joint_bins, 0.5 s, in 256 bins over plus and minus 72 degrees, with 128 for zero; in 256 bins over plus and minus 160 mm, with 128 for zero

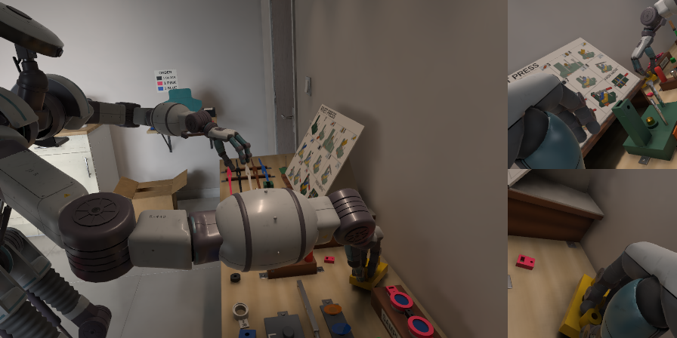R joints 92 44 -67 57 102 -53 -45, 931 -360 54, 7 7 -99, 70 71 10, 9, tips 22 44 152, 34 76 154, 9 70 153. L joints 67 73 -52 122 74 -24 2, 671 220 176, 36 -34 -87, -64 59 -49, 54, tips 22 -21 153, 34 -95 155, 9 -95 154. Torso joints 472. Base. Camera 627 -1089 580, 7 95 -31, 99 -10 -6

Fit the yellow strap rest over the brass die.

137 144 120 166 107 133 179 0 127 127 129 128 127 128 128 128 128 128 128 128 128 128 128 128 115 128 128 128 128 128 128 128 128 128 127 128 128 128
